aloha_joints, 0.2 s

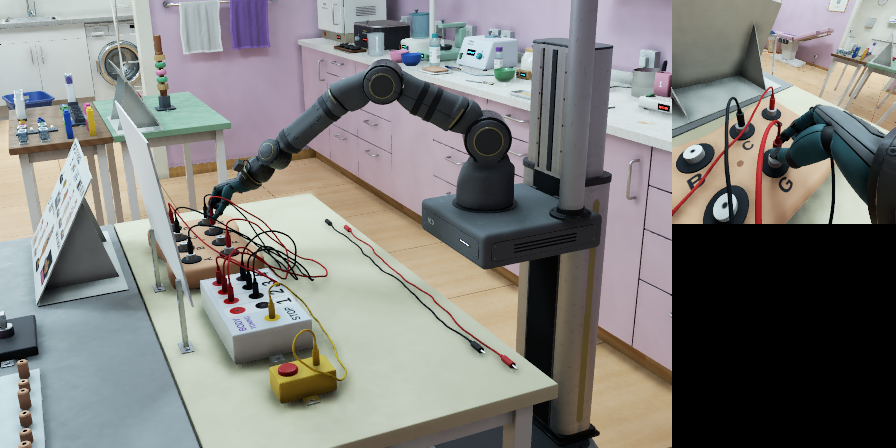R joints 27 54 -4 76 40 2 14, 637 -296 854, 54 23 -81, 36 -93 -2, 0, tips 13 32 104, 15 51 106, 6 38 53. Torso joints 520. Base. Camera 974 1468 1456, -33 -88 -34, -93 36 -4
[0.467, 0.934, -0.075, 1.324, 0.703, 0.040, 0.251, 0.00, 0.013, 0.032, 0.104, 0.015, 0.051, 0.106, 0.006, 0.038, 0.053, 0.520, 0.000, 0.000, 0.000]

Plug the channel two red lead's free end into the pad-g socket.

[0.468, 0.938, -0.073, 1.323, 0.703, 0.039, 0.251, 0.00, 0.015, 0.048, 0.098, 0.016, 0.034, 0.099, 0.006, 0.038, 0.053, 0.520, 0.000, 0.000, 0.000]
